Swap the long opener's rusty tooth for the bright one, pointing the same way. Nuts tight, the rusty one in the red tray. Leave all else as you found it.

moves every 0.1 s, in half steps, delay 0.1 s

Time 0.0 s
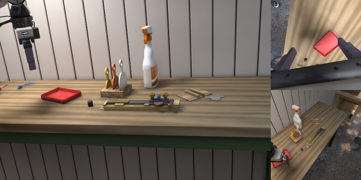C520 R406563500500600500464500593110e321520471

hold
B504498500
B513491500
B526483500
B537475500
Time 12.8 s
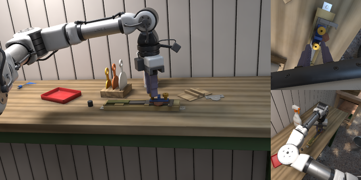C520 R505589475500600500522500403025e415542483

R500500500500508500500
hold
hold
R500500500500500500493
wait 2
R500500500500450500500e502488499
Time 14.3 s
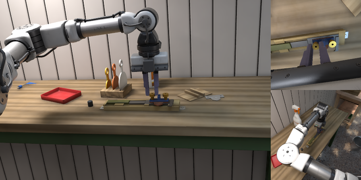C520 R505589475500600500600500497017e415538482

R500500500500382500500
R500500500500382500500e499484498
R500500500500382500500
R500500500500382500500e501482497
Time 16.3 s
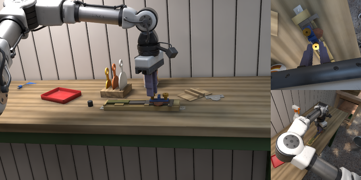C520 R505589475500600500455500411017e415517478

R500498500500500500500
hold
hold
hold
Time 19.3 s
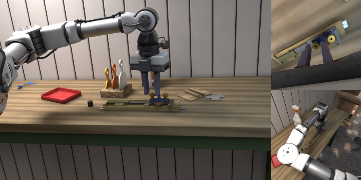C520 R505589475500600500576500435026e415541483

R500500500500618500500
R500500500500610500485e500502500
R500500500500572500500
R500498500500530500500
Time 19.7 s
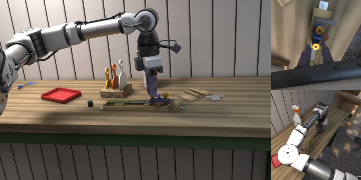C520 R505589475500600500516500401026e415542483

hold
R500500500
R500500500500500500500
R500500500500500500493
R500500500500500500504
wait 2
R500500500500450500500
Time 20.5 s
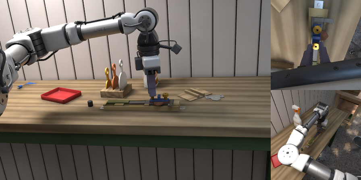C520 R505589475500600500509500400016e415542483

R500500500500402500500e500496500
R500500500500384500500
R500500500500384500500e497486499
R500500500500382500500
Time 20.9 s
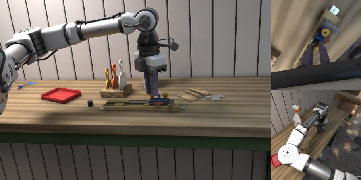C520 R505589475500600500562500421016e415541483

R500500500500382500500e497488499
R500500500500382500500
R500500500502382499500e497488499
R500500500502382499500
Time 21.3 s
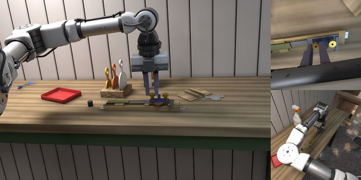C520 R505589475500600500600500498016e415539482

R500500500500384500500e499484498
R500500500500384500500
R500500500500382500500e499486498
R500500500500382500500e495484498
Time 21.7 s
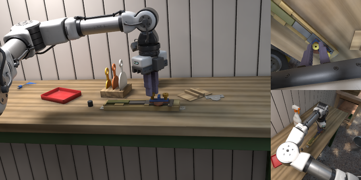C520 R505589475500600500565500576016e415536482

R500500500500382500500
R500500500502382499500e497480497
R500500500502382499500
R500500500500384500500e498480496
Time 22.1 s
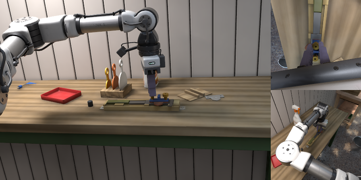C520 R505589475500600500483500598016e415532482

R500500500500384500500
R500500500500382500500e500478496
R500500500500382500500
R500500500500382500500e502476495
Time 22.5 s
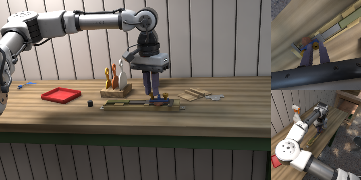C520 R505589475500600500413500549016e414528481

R500500500500382500500
R500500500500382500500e503472492
R500498500500384500500
R500498500500384500500e505470491
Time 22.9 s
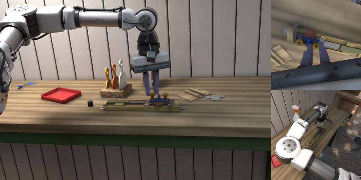C520 R505589475500600500407500464016e415523480

R500498500500390500510
R500498500500430500509
hold
hold
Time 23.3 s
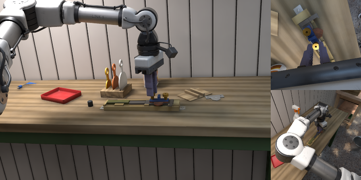C520 R505589475500600500455500411016e415518478

R500500500
hold
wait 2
R500500500500548500500e499508503
R500500500500596500500
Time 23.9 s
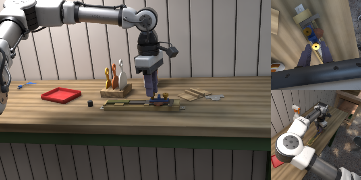C520 R505588475500600500456500410025e415518478

R500500500500616500500e499526507
R500500500500618500500
R500500500500616500500e499524507
R500502500501616502500
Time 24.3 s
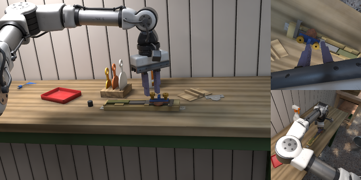C520 R505588475500600500405500468025e414524480

R500502500503618501500e500520504
R500500500500618500500
R500498500500616500500e502518504
R500500500500616500500
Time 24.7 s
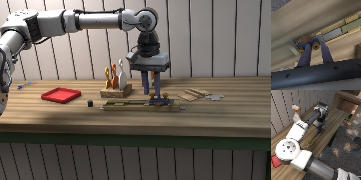C520 R505588475500600500415500553025e414529481

R500502500500616500500e503516503
R500502500501616502500
R500500500500618500500e499516503
R500500500500618500500
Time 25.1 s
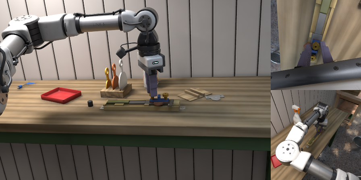C520 R505589475500600500486500599025e415533482

R500500500500616500500e501512502
R500500500500616500500
R500500500501618502500e501514502
R500500500501618502500e503510501
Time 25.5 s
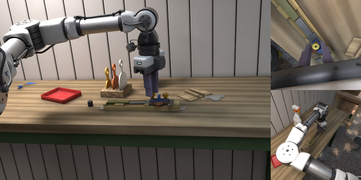C520 R505588475500600500567500574025e415536482

R500500500500616500500
R500500500500616500500e496514502
R500500500500616500500e498508501
R500500500500618500500
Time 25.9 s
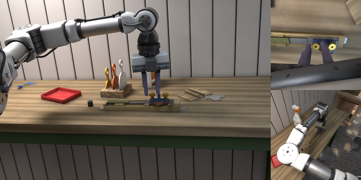C520 R505588475500600500600500495025e415539482

R500500500500618500500e498510501
R500500500500616500500
R500500500500616500500e500504500
R500500500500610500485
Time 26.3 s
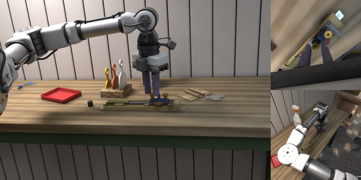C520 R505588475500600500560500420025e415541483

R500500500500572500500
R500500500500530500500
hold
R500500500
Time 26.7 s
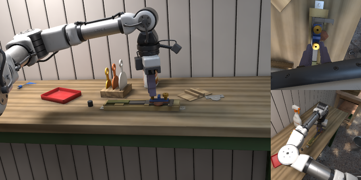C520 R505588475500600500509500400018e415542483

R500500500500500500500
R500500500500500500492
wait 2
R500500500500452500500e502490499
R500500500500402500500
R500500500500384500500e502488499
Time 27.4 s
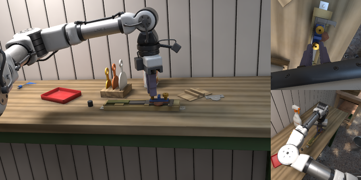C520 R505588475500600500533500406017e415542483

R500500500500382500500
R500500500500382500500e502490499
R500500500500384500500
R500500500500384500500e497488499
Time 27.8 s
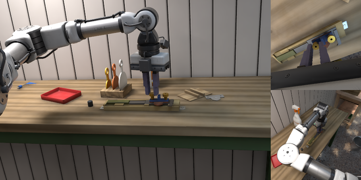C520 R505588475500600500594500465017e415540482

R500500500500382500500
R500500500500382500500e497488499
R500500500500382500500e499482498
R500500500500382500500
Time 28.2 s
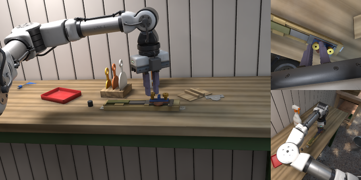C520 R505588475500600500586500550017e415538482

R500500500500382500500e499486498
R500500500500382500500
R500500500502382499500e497480497
R500500500502384499500
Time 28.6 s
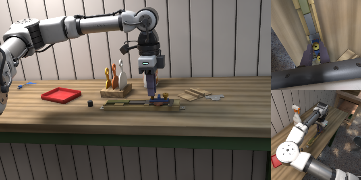C520 R505588475500600500515500599017e415535482

R500500500500384500500e497482497
R500500500500382500500
R500500500500382500500e498480496
R500500500500382500500
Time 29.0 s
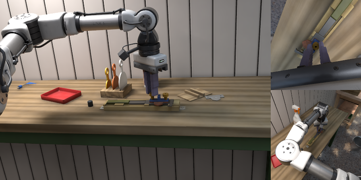C520 R505588475500600500434500575017e415531481

R500500500500382500500e502476495
R500500500500382500500
R500500500502384499500e504476494
R500500500500384500500
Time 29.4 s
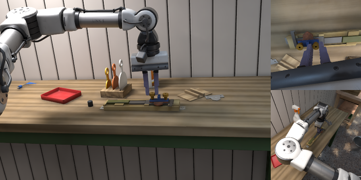C520 R505588475500600500400500496017e414526480

R500500500500382500500e503472492
R500500500500382500500
R500500500500390500510e503472492
R500500500500432500509
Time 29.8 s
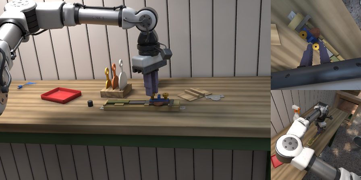C520 R505588475500600500439500421017e415521479

R500500500500476500500
hold
hold
hold
hold
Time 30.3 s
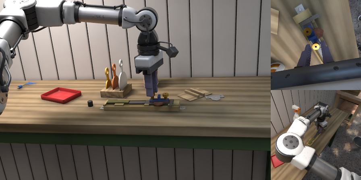C520 R505588475500600500456500410026e415518478

hold
R500500500500548500500
R500500500500598500500e501522506
R500500500500616500500
R500500500500618500500e499526507
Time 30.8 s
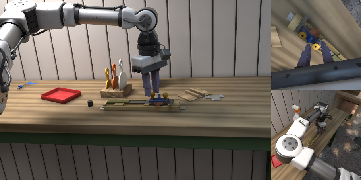C520 R505588475500600500420500439026e415521479

R500500500500618500500
R500500500500618500500e498522505
R500502500501618502500
R500500500501618502500e502516504
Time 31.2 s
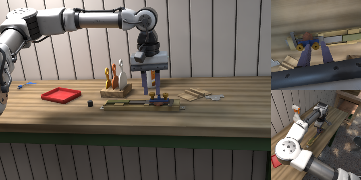C520 R505588475500600500403500523026e414527480

R500500500500616500500
R500500500500616500500e502518504
R500500500500618500500
R500500500500618500500e499516503
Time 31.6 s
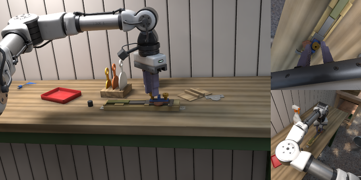C520 R505588475500600500456500590026e414531481

R500502500500618500500
R500500500500618500500e501514502
R500500500500616500500
R500500500500616500500e501514502
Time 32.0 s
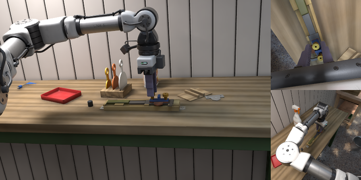C520 R505588475500600500542500591026e415535482

R500500500501618502500
R500500500502618499500e503508501
R500500500500618500500
R500500500500610500485e503512501
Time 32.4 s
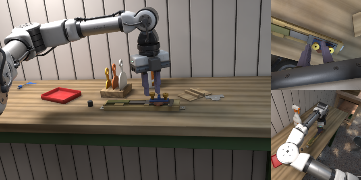C520 R505588475500600500597500525026e415538482

R500500500500572500500
R500500500500530500500
R500500500500508500500
hold
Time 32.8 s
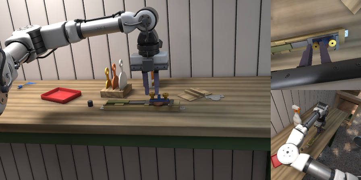C520 R505588475500600500598500481017e415540482

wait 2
R500500500500500500493
hold
R500500500500500500504
hold
R500500500500472500500
R500500500500426500500e497488499
R500500500500394500500
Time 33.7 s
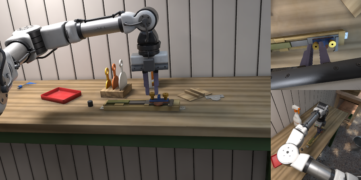C520 R505588475500600500600500497017e415540482

R500500500500384500500e499484498
R500500500500382500500
R500500500500382500500e499486498
R500500500500382500500
